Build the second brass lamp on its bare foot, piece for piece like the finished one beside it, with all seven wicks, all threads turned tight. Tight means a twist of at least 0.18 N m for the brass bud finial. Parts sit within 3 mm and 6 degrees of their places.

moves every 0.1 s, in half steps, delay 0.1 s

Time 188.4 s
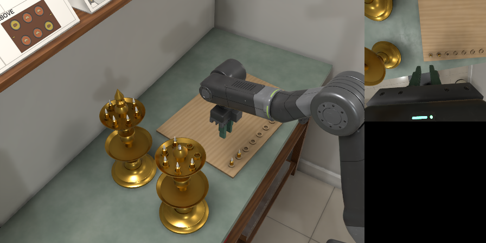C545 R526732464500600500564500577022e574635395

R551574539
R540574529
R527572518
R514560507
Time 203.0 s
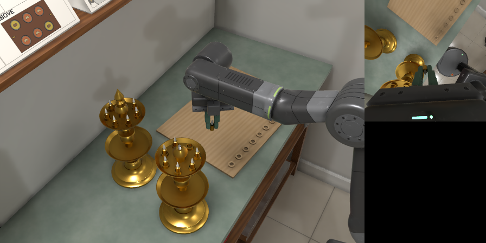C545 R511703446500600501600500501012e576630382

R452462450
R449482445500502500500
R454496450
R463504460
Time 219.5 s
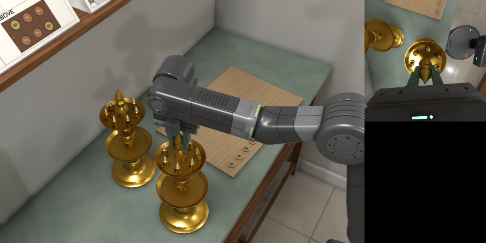C545 R489696422500600500590500456028e569631374

R504498499500606500500
R504498499500606500500
R504498499500602500500
R504498499500584500500
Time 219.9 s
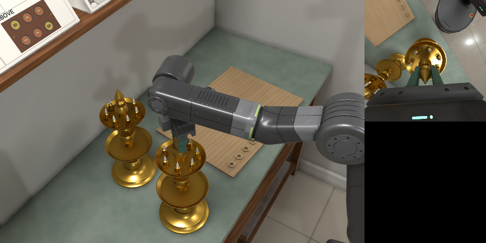C545 R489696422500600500540500408028e569631374

R502498500500560500511
R502498500500532500500
hold
hold
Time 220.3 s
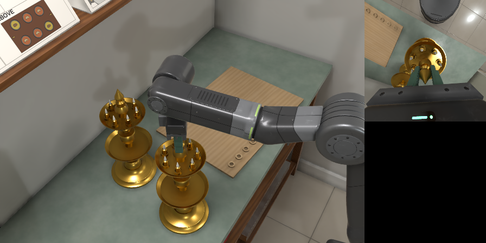C545 R489696422500600500493500400030e568631374

hold
hold
R503500497500496500500
R503500497500476500500
R502498500500450502500
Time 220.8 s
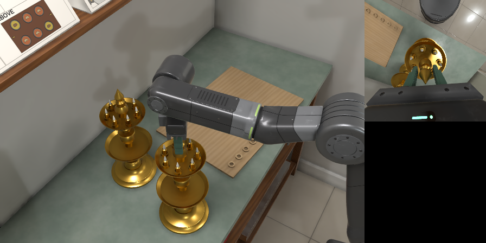C545 R489696422500600500495500400039e568631374

R502498500500422502500
R502498500500400500500
R502498500500390500500
R502500500500388500500
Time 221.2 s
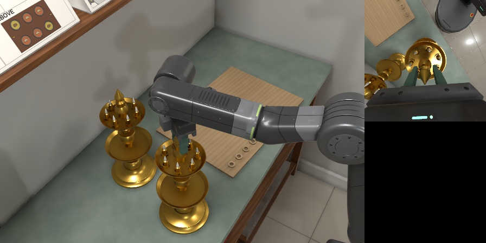C545 R490695422500600500549500413039e569631374

R501498498500388500500
R501498498500388500500
R502498500500386500500
R502498500500386500500
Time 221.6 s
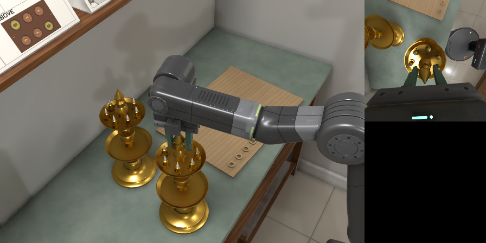C545 R489696421500600500598500481039e569631374

R502500500500388500500
R502500500500388500500
R502498500500388500500
R501498498500388500500
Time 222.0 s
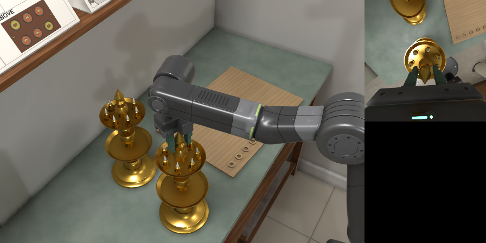C545 R489696422500600500578500563039e569631374

R501498498500388500500
R502498500500388500500
R502498500500388500500
R502500500500388500500
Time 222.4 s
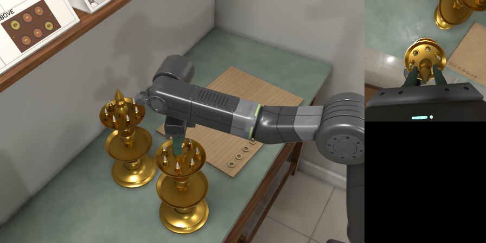C545 R489695422500600500502500600039e568631374

R502500500500388502500
R504498499500388502500
R504496499502388500500
R501498498502388500500
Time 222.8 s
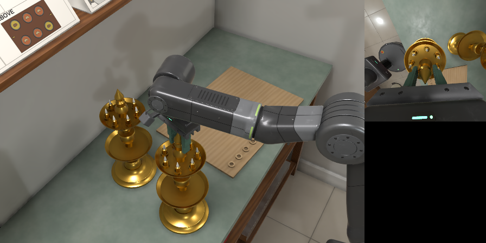C545 R489696422500600499425500566039e569631374

R500500498500386500500
R502498500500386500500
R502498500500388500500
R502498500500392500500
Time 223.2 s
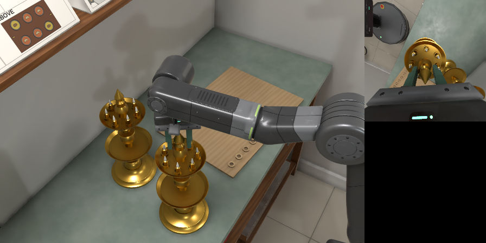C545 R489696422500600500401500485039e568631374

R502498500500412500500
R504498499500438500461
R503500497500466500500
R501500498
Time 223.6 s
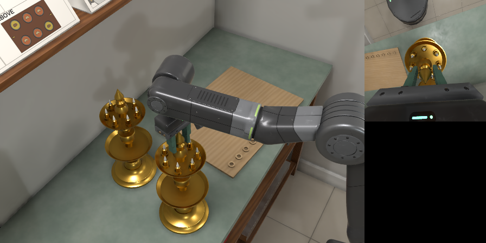C545 R489695422501600500432501427039e568631374

hold
hold
hold
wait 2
R502498500500524502500
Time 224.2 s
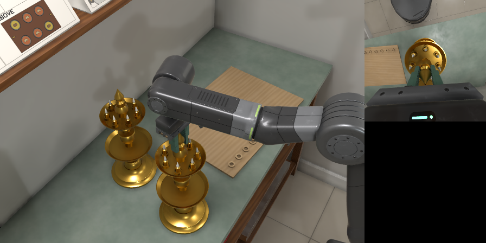C545 R489696421501600500435500424028e568631374

R502498500500552502500
R502498500500580500500
R502498500500602500500
R502498501500610502500
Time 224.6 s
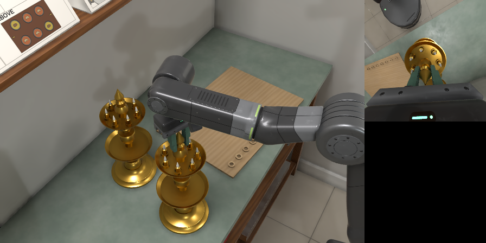C545 R489696421500600500412500452028e568631374

R502498501500612502500
R502498501500612500500
R502498501500612500500
R504498501500612500500
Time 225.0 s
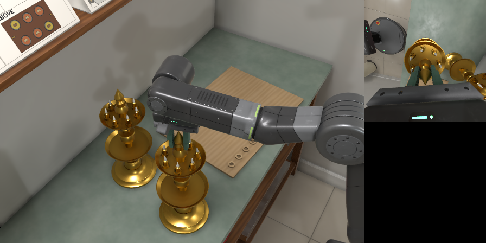C545 R489696421500600500406500535028e568631374

R504498501500612500500
R504498501500614500500
R504498501500614500500
R504498499500612500500
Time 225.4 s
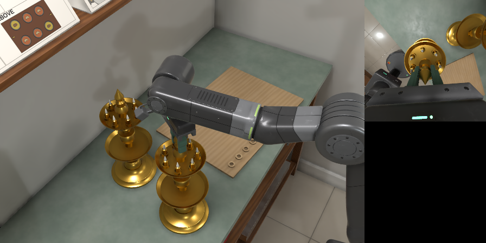C545 R489696421500600500456500590028e568631374

R506498499500612500500
R506498499500612500500
R506498499500612500500
R506498499500612500500
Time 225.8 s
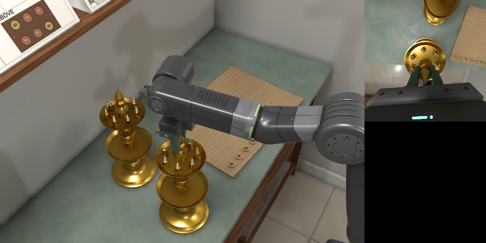C545 R489696422500600500550500586028e569631374

R505498497500612500500
R503498497500612500500
R503498497500612500500
R503498497500612500500
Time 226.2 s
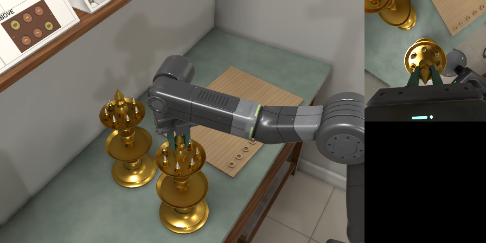C545 R489696422500600500598500518028e569631374

R503498497500612500500
R503498497500614500500
R501498498500614500500
R501498498500612500500
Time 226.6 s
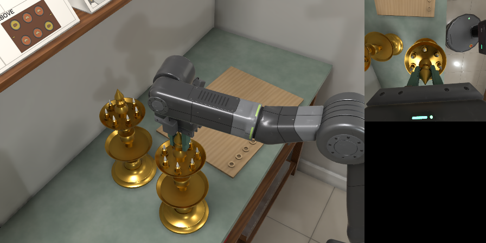C545 R489696422500600500577500436028e569631374

R501498498500608500500
R501498498500588500500
R501498498500562500511
R501498498500534500500
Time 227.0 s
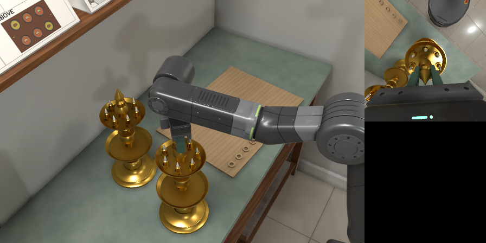C545 R490696422500600500509500400028e569631374

hold
hold
R502498500500496500500
R502498500500476500500
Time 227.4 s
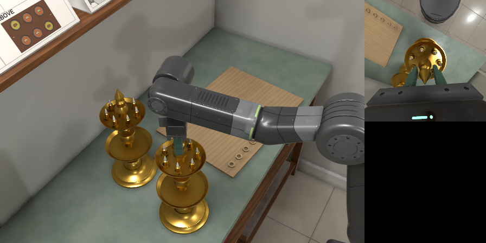C545 R489696421500600500494500400039e568631374

R502498500500450500500
R502498500500420500500
R502498500500398500500
R502500500500390500500
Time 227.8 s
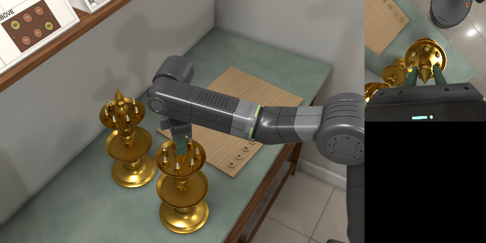C545 R489696422500600500531500405039e568631374

R504500499498388500500
R504498499498388500500
R502498500500388500500
R501498498500388500500
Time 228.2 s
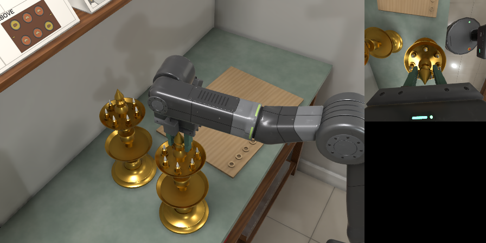C545 R489696422500600500592500461039e569631374

R501498498500388500500
R502498500500388500500
R502498500500388500500
R502500500500388500500
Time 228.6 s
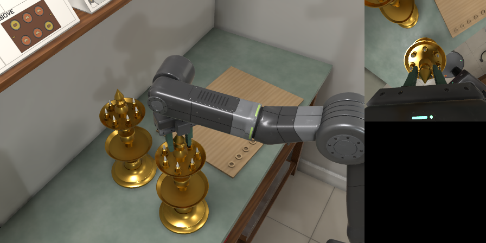C545 R489696422500600500589500545039e568631374

R502500500500388500500
R502498500500388500500
R502498500500388500500
R501498498500388502500
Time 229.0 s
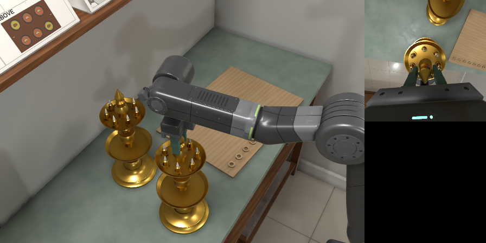C545 R489696422500600500523500597039e568631374

R501498498500388502500
R504498499500388500500
R502500500500388500500
R502500500500388500500
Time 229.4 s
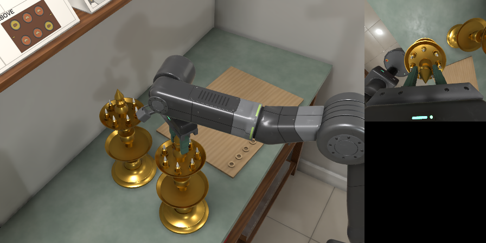C545 R489696422500600500441500581039e569631374

R502498500500388500500
R502498500500388500500
R502498500500388502500
R501498498500388502500
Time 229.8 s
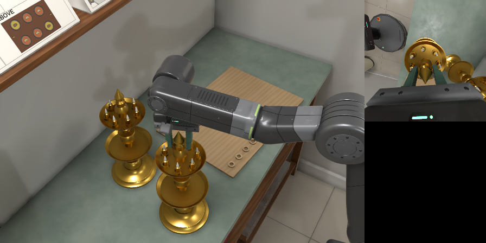C545 R489696422500600499402500518039e568631374

R501498498500392500500
R502498500502412500500
R502500500500436500462
R504498499500466500500
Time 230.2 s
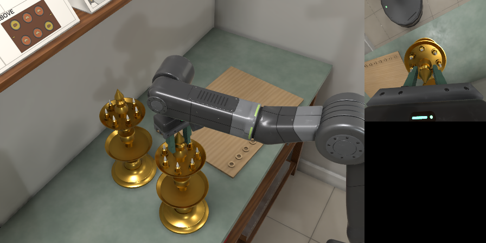C545 R489696422500600500424500434039e568631374

R502498500
hold
hold
hold
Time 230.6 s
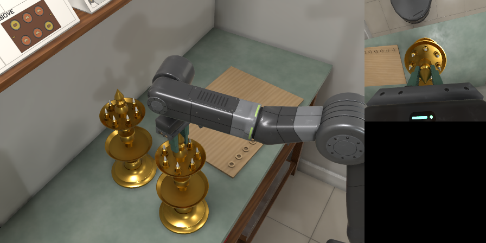C545 R489696422500600500435500424027e568631374

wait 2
R502500500500524500500
R502498500500552500500
R502498500500578500500
R502500500500600502500
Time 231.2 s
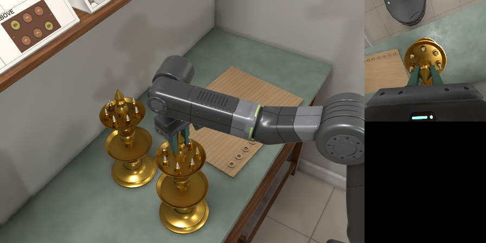C545 R489696422500600500426500433027e568631374

R502500500500610502500
R502500500500612500500
R504500499500614500500
R504500499500614500500
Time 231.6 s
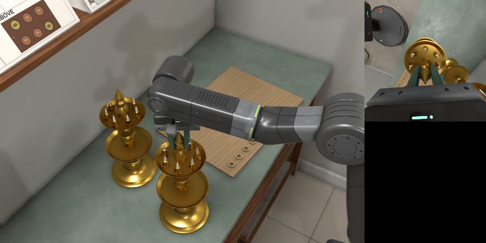C545 R489696422500600500401500514027e568631374

R504500499500612500500
R504500499500612500500
R504500499500612500500
R504498499500612500500
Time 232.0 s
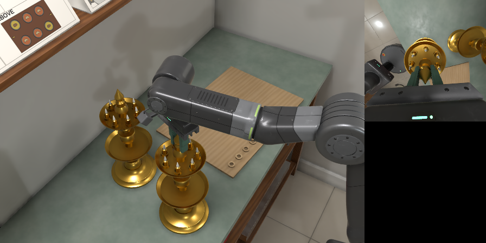C545 R489696422500600500447500585027e568631374

R504498499500612500500
R504498499500612500500
R504500499500612500500
R504500499500612500500
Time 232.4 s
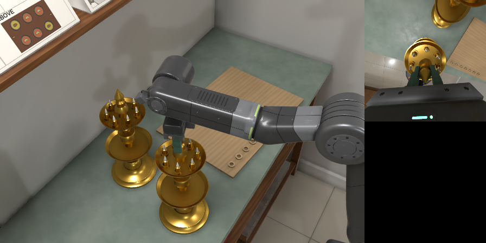C545 R489696422500600500530500595027e568631374

R504500499500612500500
R504500499500612500500
R504500499500614500500
R504500499500614500500
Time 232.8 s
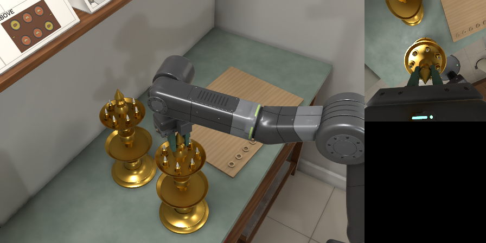C545 R489696422500600500587500548027e568631374

R504500499500612500500
R504500499500612500500
R504500499500612500500
R504500499500612500500
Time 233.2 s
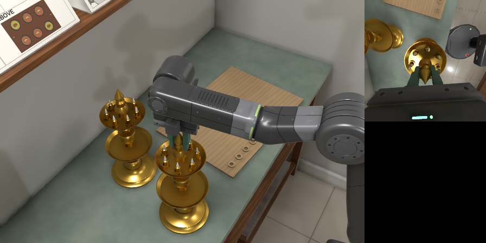C545 R489696422500600500589500454027e569631374

R504500499500612500500
R504498499500608500500
R502498500500588500500
R502498500500564500511
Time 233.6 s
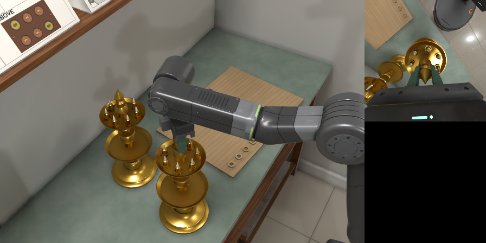C545 R489696422500600500524500403027e569631374

R502498500500534500500
R502498500500510500500
hold
R501500498500496500500
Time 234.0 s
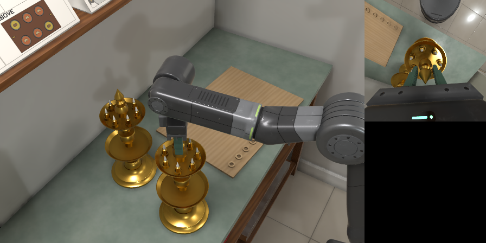C545 R489696422500600500494500400038e569631374

R501500498500476500500
R504498499500450500500
R504498499500420500500
R502498500500398500500
